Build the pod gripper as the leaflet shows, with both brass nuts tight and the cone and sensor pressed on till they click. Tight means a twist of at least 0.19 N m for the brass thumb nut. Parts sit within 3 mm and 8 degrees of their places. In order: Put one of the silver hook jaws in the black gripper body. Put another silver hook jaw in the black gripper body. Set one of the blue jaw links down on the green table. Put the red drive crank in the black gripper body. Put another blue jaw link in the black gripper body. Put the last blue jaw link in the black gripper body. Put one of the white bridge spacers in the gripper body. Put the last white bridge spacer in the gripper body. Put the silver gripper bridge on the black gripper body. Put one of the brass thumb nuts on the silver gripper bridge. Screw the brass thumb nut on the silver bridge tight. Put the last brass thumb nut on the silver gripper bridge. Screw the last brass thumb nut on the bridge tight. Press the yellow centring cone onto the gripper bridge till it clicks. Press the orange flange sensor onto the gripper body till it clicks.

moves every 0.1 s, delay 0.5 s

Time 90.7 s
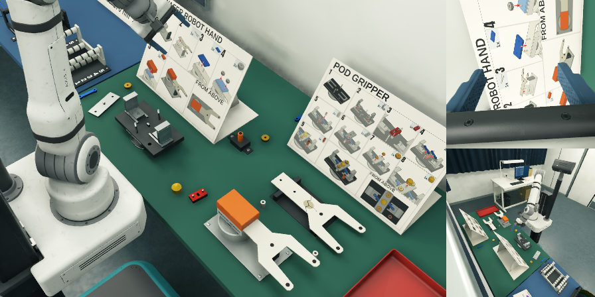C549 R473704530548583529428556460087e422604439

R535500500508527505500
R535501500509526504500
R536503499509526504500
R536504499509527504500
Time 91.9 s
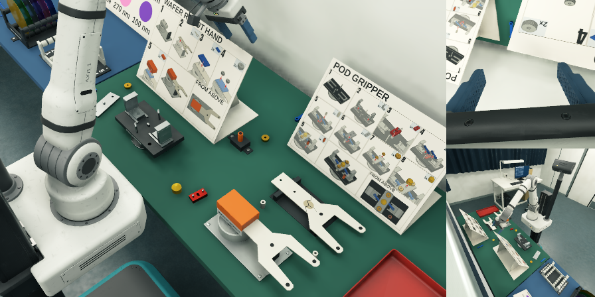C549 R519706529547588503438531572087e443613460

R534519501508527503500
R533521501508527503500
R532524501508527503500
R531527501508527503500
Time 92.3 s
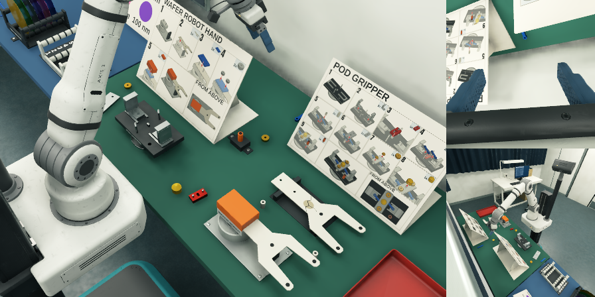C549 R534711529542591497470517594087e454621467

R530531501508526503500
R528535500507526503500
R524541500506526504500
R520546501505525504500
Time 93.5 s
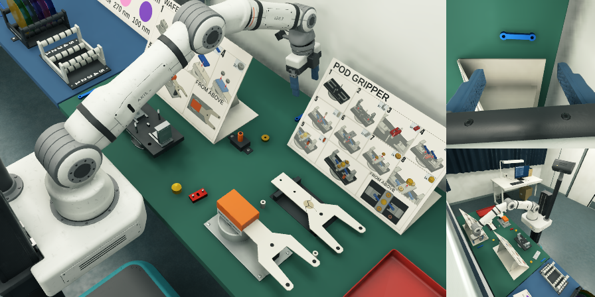C549 R566757530516598489571497570087e489667482

R499508500
R500502500500500500500
hold
hold
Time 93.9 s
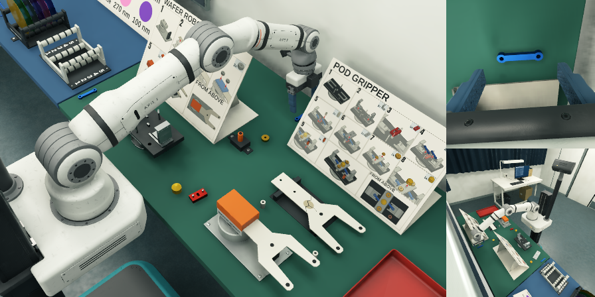C549 R566772530511599487577500564087e492680484

R501503498500501500500
R502507496
R502512496499501500500
R501514498
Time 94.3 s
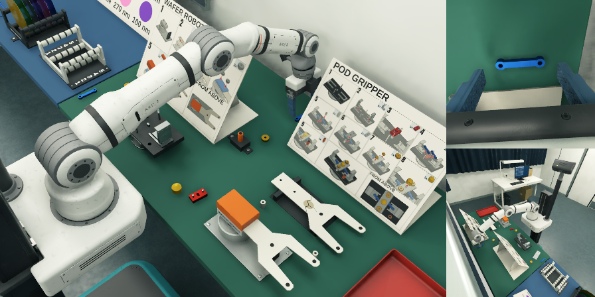C549 R566775530511599487577500563087e493682484

R500512499
R500508499
R501505499
hold
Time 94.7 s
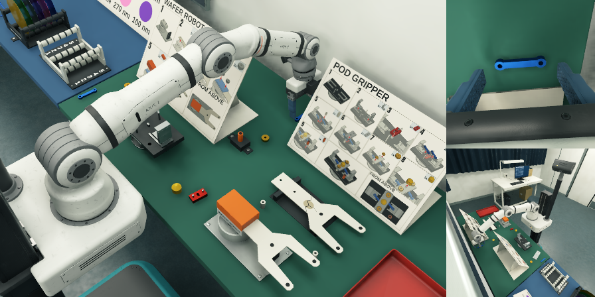C549 R567778529510599486578500562087e493684484

R500501500
R500500500500500500460
R500500500500500500460
R500499500500500500460
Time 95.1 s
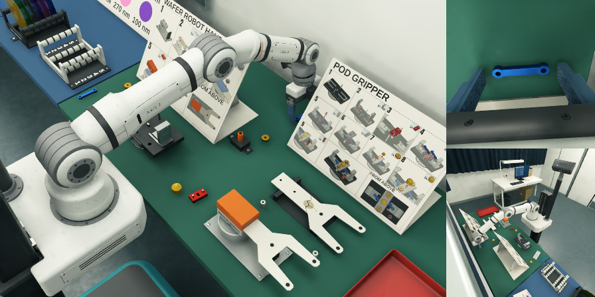C549 R567782528510598486578501562087e494687484

R499499500500500500460
R499500500500500500460
R500500500500500500490
R500500500500500500490
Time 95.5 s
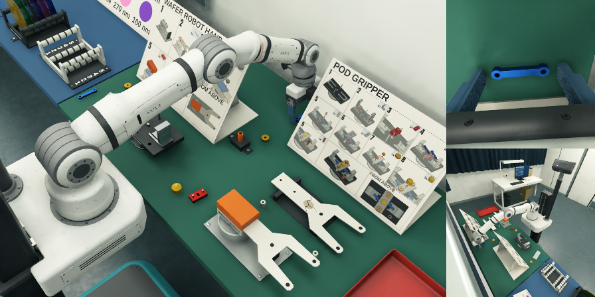C549 R567782529510598486578501562083e494688484

R500500500501500500490
hold
hold
hold
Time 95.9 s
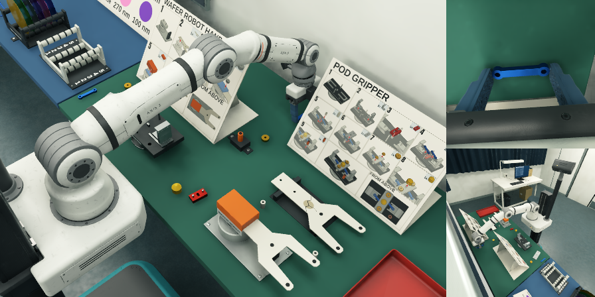C549 R567782529510598486578501562068e494688484

hold
R500492500
R499483501
R499473501500500499500
R498468499500500498500
R498459498501499497500
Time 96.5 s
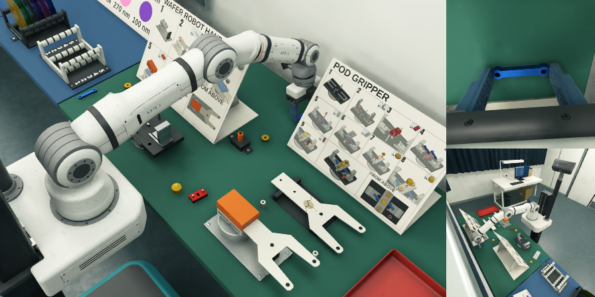C549 R567782529510599487578500562068e494687484

R495454496501499496500
R492451493500499496500
R490452490500499495500
R486453486500498494500
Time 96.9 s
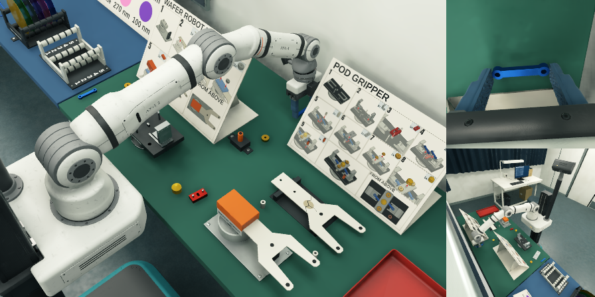C549 R567774529511598487578499562068e492679483

R482454482499498493500
R478457479499497492500
R475461476500496492500
R470467472500496493500
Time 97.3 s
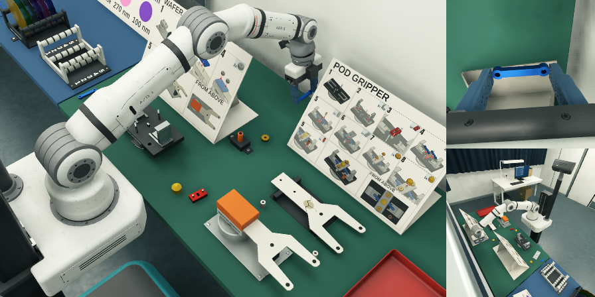C549 R564755527518598488577494564068e486659479

R467473469500495493500
R464482467500494494500
R463490466500494495500
R462499465500494496500
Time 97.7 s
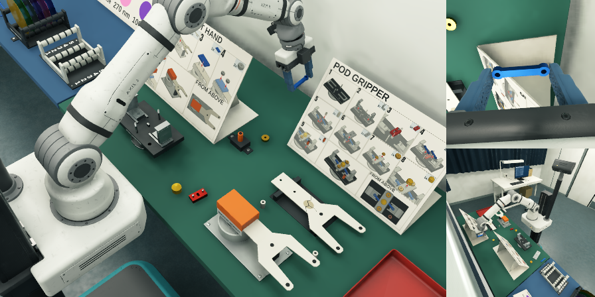C549 R556736519529595489573485567068e474636471

R462506465501494498500
R463515466501494500500
R464522468500494502500
R466529471499495504500
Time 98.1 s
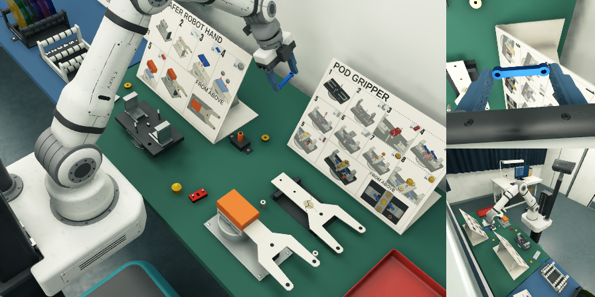C549 R542726506539592492566478572068e458619458

R468533473499496506500
R472539475499497507500
R475543478498498508500
R478546482497498510500
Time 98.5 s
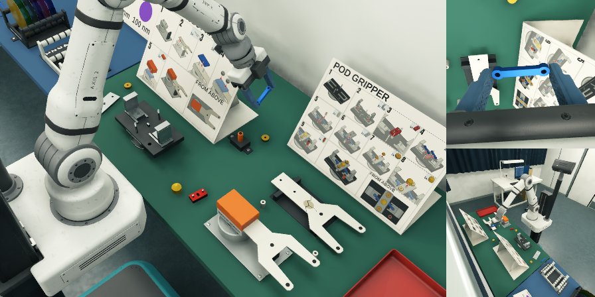C549 R526730491543590498558475578068e449612450

R481548485496499510500
R485550487496500510500
R488550491496500509500
R492541494497500507500
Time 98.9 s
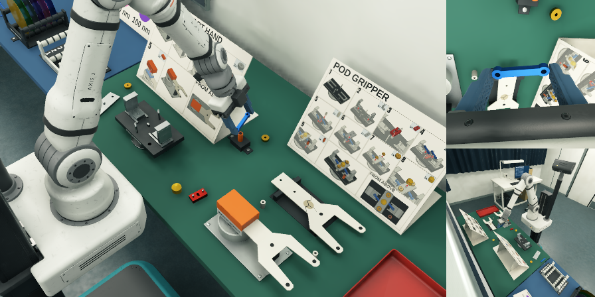C549 R513745480535594498555481581068e453614450

R496529497498500505500
R498518498
R499512499499500501500
hold
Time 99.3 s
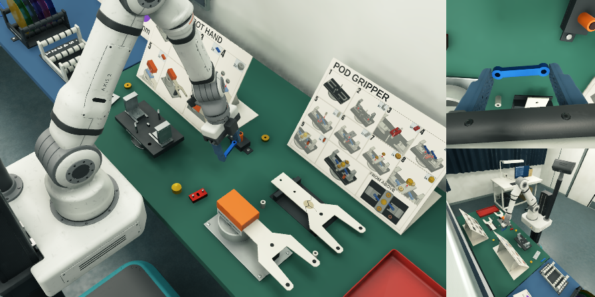C549 R506767474521598493556494583068e467625459

hold
hold
R500500500
hold
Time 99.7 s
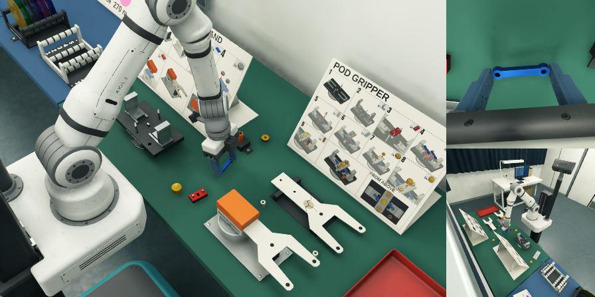C549 R504778473515598491556499583068e474632464

R500502500
R500504500
R500506500
R500506500
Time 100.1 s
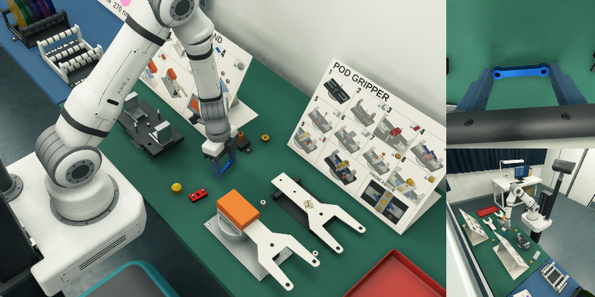C549 R504779473515598490556500583068e474632464

R500504500
R500503500
R500503500
hold
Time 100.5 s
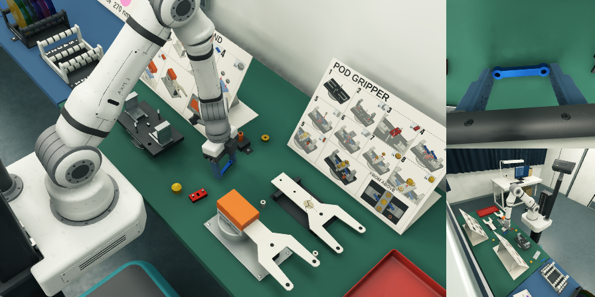C549 R504781473515598490556500583068e475634465

R500500500
hold
hold
hold
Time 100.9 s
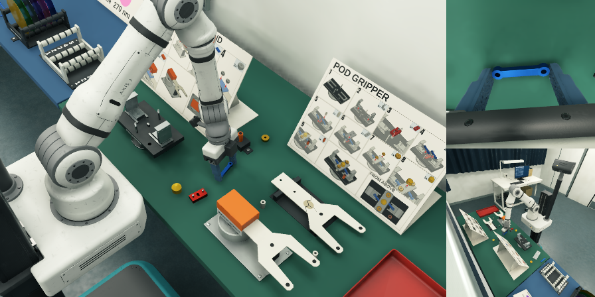C549 R504783473515598490556500583068e477635465

hold
hold
R500500500500500500511
hold
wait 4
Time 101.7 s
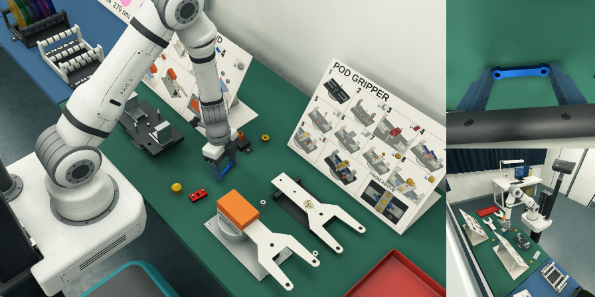C549 R504783473515598490556500583068e476635465

R500494500
R500489500
R500485500501505501500
R500485500502511501474
R501487500503515502500
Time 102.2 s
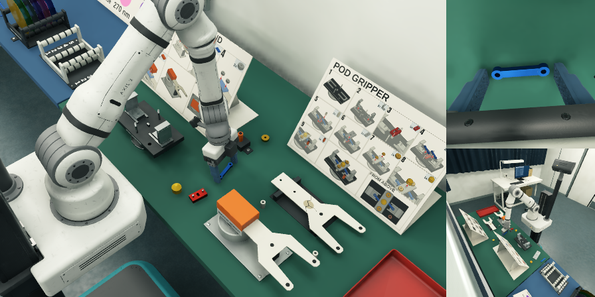C549 R504783473515598490556500583079e477635466

R501490500504517504500
R501493501505518505500
R501495502506518505500
R501496502506518505500
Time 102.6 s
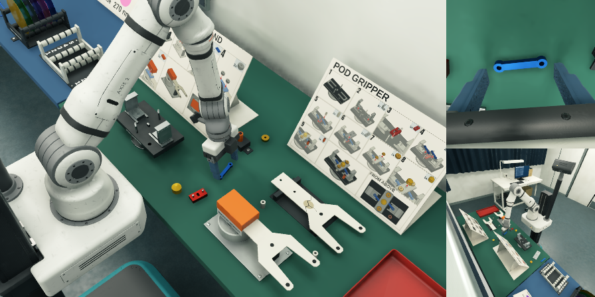C549 R504777473513599491562499578076e473631463

R501496502507517505500
R500497502507517506500
R500497502508517506500
R501497503509517505500
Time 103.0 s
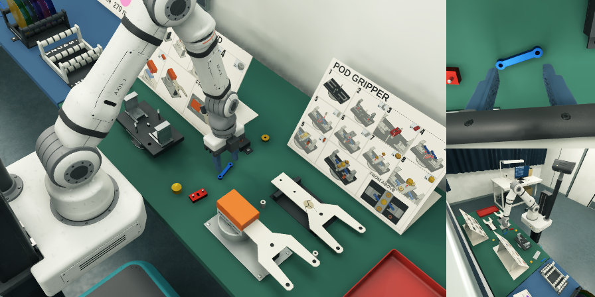C549 R505774473505600495580499560053e474629458

R502497503509517505500
R502497503509517505500
R502498503509517504500
R502498502509517503500
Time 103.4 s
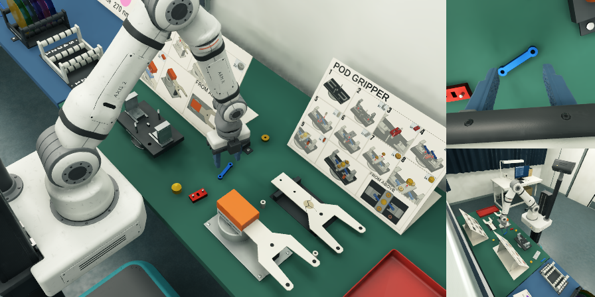C549 R505772474497600506593501538053e476628454

R503498502509517503500
R503497502509517503500
R504498503509517502500
R504498502509517501500
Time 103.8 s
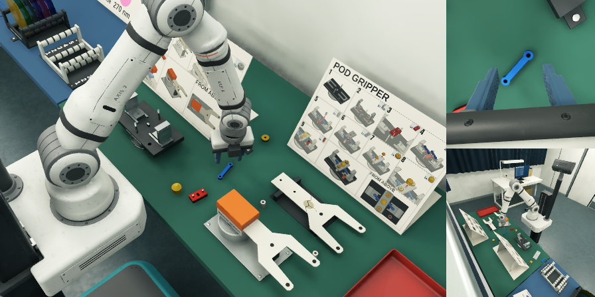C549 R506771475493598520599504514053e478628449

R504498501509517501500
R504498501508518500500
R505498501507518498500
R505498501506518497500
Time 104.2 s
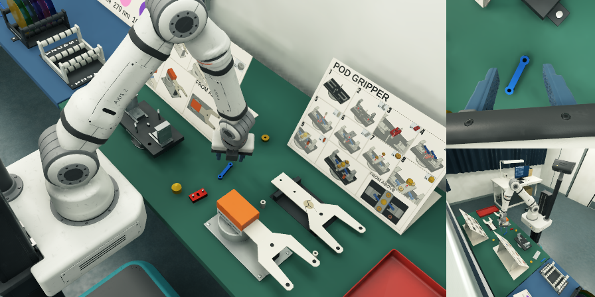C549 R507770476496594534599508490053e480628445

R506499500505519496500
R507499499503519495500
R507500498501518494500
R506500498500515494500
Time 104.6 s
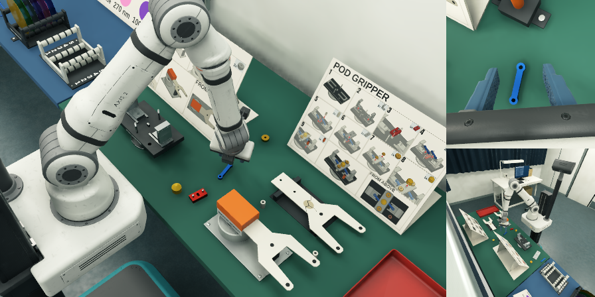C549 R509770476507589545593510466053e481628442

R505500498498512494500
R504500499498508495500
R502501499498505497500
R501501499499503499500
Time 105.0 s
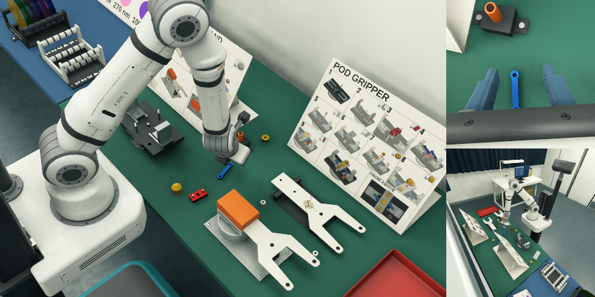C549 R512770476525586545582507443053e480628444

hold
R500500500
hold
hold
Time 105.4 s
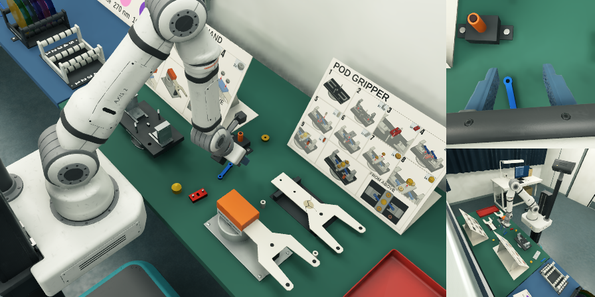C549 R513770475536585539574500433053e479628447

B493500500
B482500500
B471500500
B461500499
B454500499
B451500499
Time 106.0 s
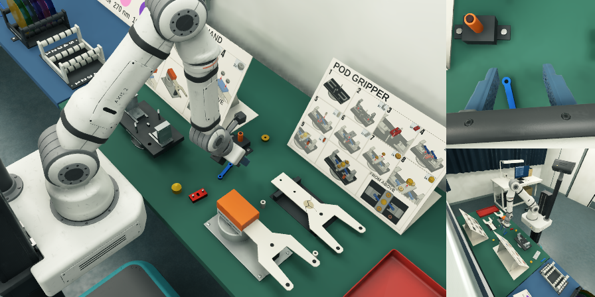C549 R513770475537585539573500432053e478628447

B451500499
B455500498
B463500498
B473500498
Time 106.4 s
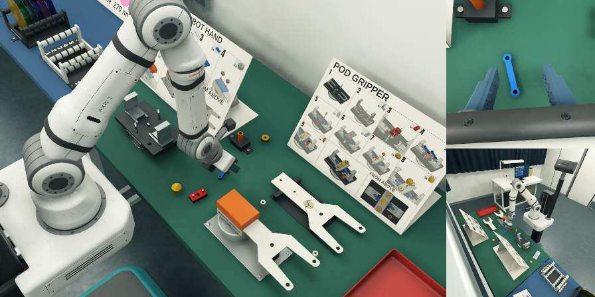C549 R503770466536585539573500432053e466628437

B486500498
hold
hold
hold
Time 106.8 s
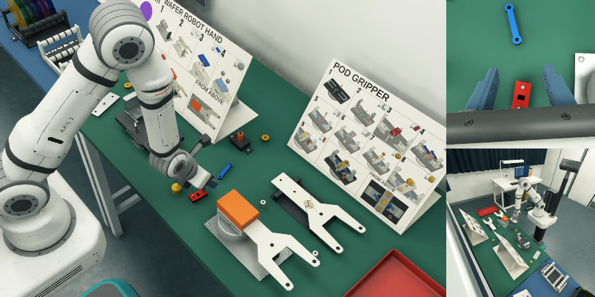C549 R487770453537584539573500432053e452628424

hold
hold
hold
hold
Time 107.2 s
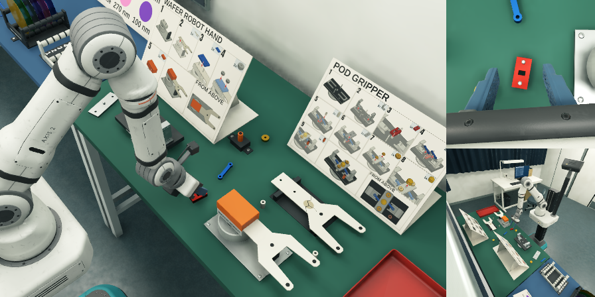C549 R484770450537585539573500432053e450629422

hold
R500506500 B500500500
R501513501
R503519503
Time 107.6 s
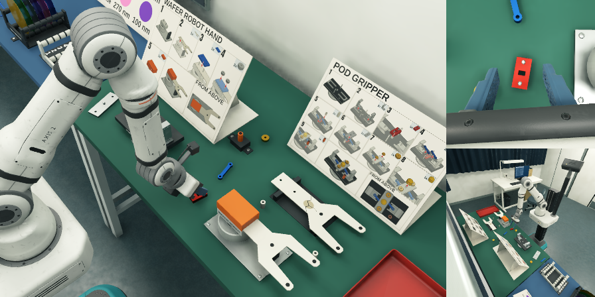C549 R484770450537585539573500432053e450628422

R503521504
R503518503
R501513501
R500508500
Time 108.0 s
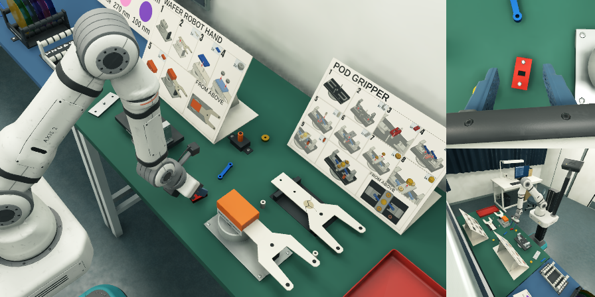C549 R484773450537585539573500432053e452631423

R500505500
hold
hold
R500499500500500500460
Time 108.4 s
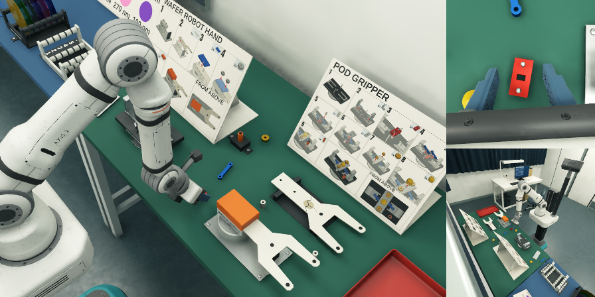C549 R485780451536585539573500432053e458638426

R500500500500500500460
R500500500500500500460
R500500500500500500460
R500500500500500500462
hold
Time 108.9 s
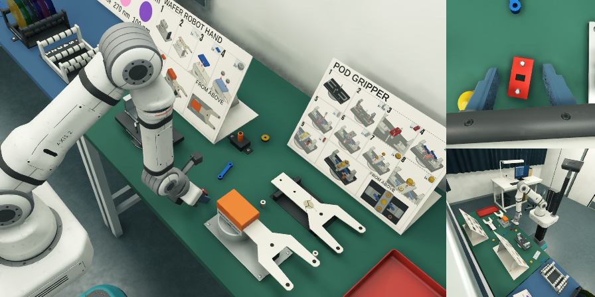C549 R485782451537585539573500432053e459639427

hold
hold
hold
hold
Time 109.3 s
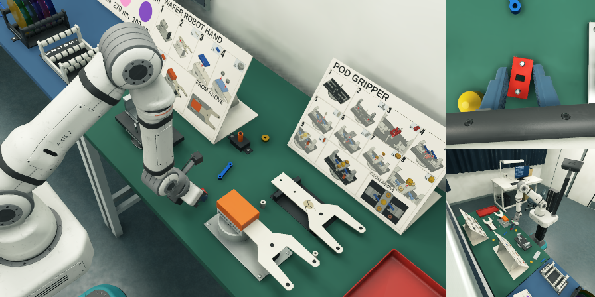C549 R485782451537585539573500432024e459639427

R499491499
R498482498
R497472499502501500500
R495465502504501500500
R491459509506501503500
R486457517507501507500
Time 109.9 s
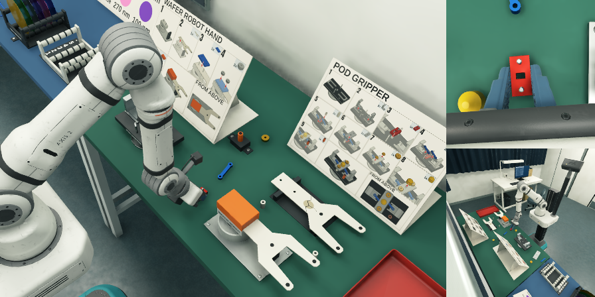C549 R485781451537585539573500432024e458638426

R482463523505501510500
R480471527502500511500
R479478529499499510500
R479482529497498509500
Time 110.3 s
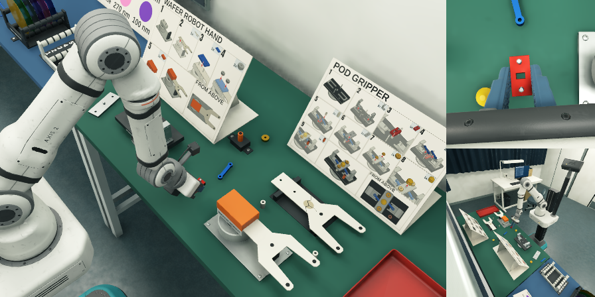C549 R483766452536583543572504431024e447626421

R479486529495499506500
R479489530493499503500
R477492533493500500500
R478493534495501497500
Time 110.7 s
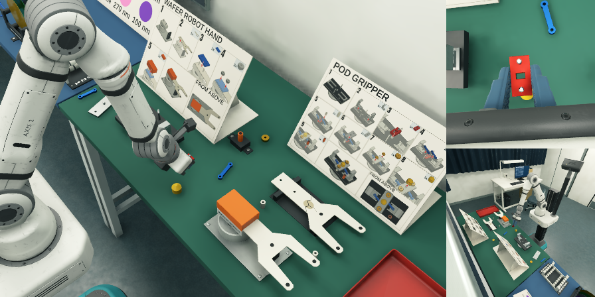C549 R475753463524586545570517431024e431616421

R482495527497501497500
R488497518498500498500
R493498513499500498500
R493499513499501498500
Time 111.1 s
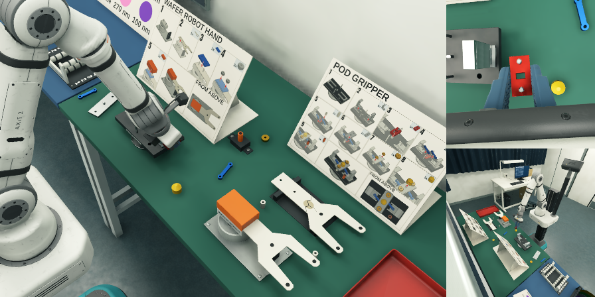C549 R465748477520591538570514430024e420613426

R491499513499501498500
R491499513499500498500
R487500521499501496500
R480502533499503493500
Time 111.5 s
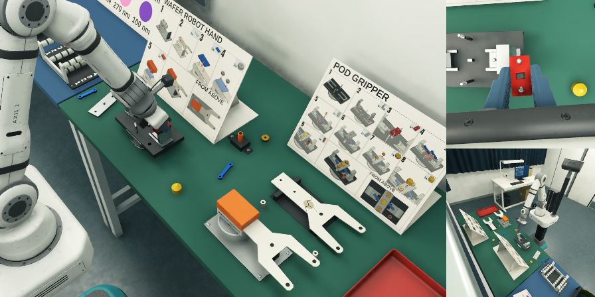C549 R460746486524591534570508429024e415612430

R478504538501504492500
R480506534504504492500
R487510525504503494500
R491516516504502497500
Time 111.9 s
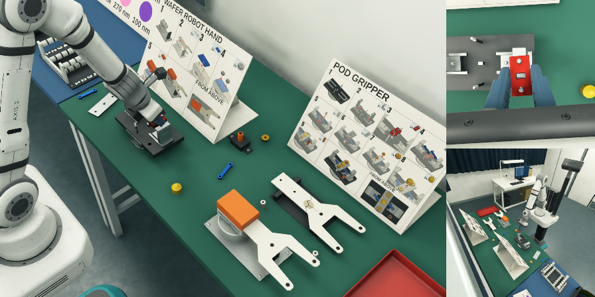C549 R455746493528591532569504428024e412613435

R495518509
R498515503
R499509500
hold
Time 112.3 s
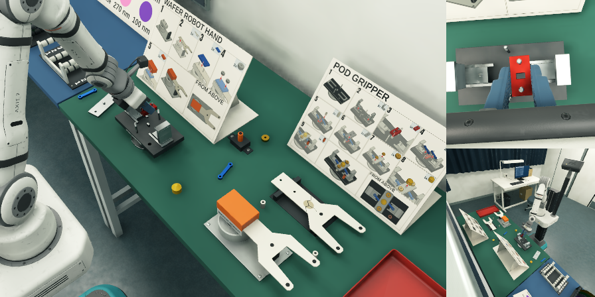C549 R447749507539586533566499425024e407618446

hold
hold
R500504500500500499500
R500508501
